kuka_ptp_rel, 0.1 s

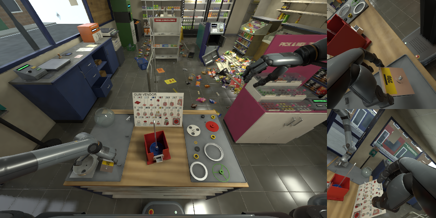R joints 31 65 15 88 122 -102 -48, 518 -360 573, 8 39 -92, 18 90 40, 33, tips 17 22 124, 26 71 125, 6 71 125, -13 40 67. L joints 18 83 -60 115 84 -44 -58, 367 334 114, -2 28 -96, -3 96 28, 43, tips 16 -7 124, 27 -87 125, 6 -45 63, -14 -43 57. Torso joints 936. Base. Head 0 46. Camera 131 0 812, 70 0 -72, 0 -100 0

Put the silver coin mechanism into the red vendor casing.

L: PTP_REL {A1 -1.62, A2 -0.95, A3 -1.48, A4 4.27, A5 -11.68, A6 -1.83, A7 9.30}
L: GRIP(28.2)
